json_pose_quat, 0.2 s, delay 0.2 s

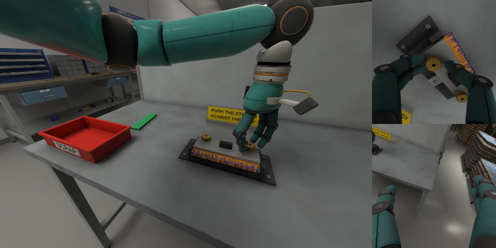R 231 -528 336, 86 34 -38, 48 -80 36, 126, tips 0 -75 146, 12 74 147, -12 74 147. L 479 114 79, -1 0 -100, -94 34 1, 36, tips 0 27 146, 12 -25 146, -12 -26 146. Base. Head 41 27. Camera 177 61 268, 67 59 -46, 66 -75 0
{"right": {"position": [0.231, -0.528, 0.336], "rotation": [0.007, 0.770, 0.313, 0.555], "gripper": 0.126, "thumb": [0.000, -0.075, 0.146], "index": [0.012, 0.074, 0.147], "middle": [-0.012, 0.074, 0.147]}, "left": {"position": [0.479, 0.114, 0.079], "rotation": [0.005, 0.575, -0.818, -0.001], "gripper": 0.036, "thumb": [0.000, 0.027, 0.146], "index": [0.012, -0.025, 0.146], "middle": [-0.012, -0.026, 0.146]}, "base": [0.000, 0.000, 0.000], "head": [0.724, 0.478]}

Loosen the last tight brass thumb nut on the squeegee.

{"left": {"position": [0.475, 0.128, 0.102], "rotation": [0.007, 0.266, -0.964, 0.003], "index": [0.012, -0.026, 0.147], "middle": [-0.012, -0.026, 0.147]}, "head": [0.722, 0.477]}
